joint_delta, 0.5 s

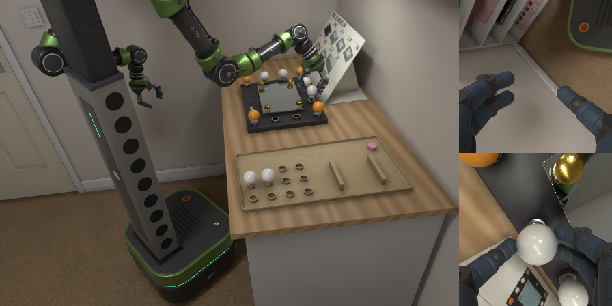R joints 8 19 81 -32 -76 -125, 609 -354 889, 0 0 -100, -47 88 0, 38, tips 0 -28 145, 12 27 146, -12 27 147. L joints -1 -51 132 0 -97 1, 164 219 842, 39 0 -92, -92 0 -39, 46, tips 0 32 145, 12 -31 147, -12 -30 147. Torso joints 692. Base. Camera -439 -1171 1594, 46 65 -61, 75 -65 -12

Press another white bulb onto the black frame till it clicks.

R499503487498508507485t500506499i500496499m500495499 L500500500500500500501t500501500i500500500m500500500 B500500500
